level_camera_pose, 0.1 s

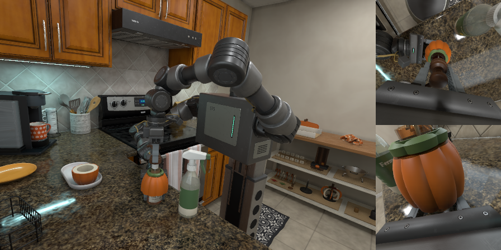R -95 457 695, 18 36 -92, -98 0 -19, 57. L -98 292 692, 0 100 0, 16 0 -99, 41. Base. Camera 480, 2 23 97, 100 -8 0
R476614424518536408402500481057 L476573423500600500516500401041 B500500500

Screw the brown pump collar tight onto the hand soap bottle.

R476614424518536408402500481048 L476574423500600500516500401032
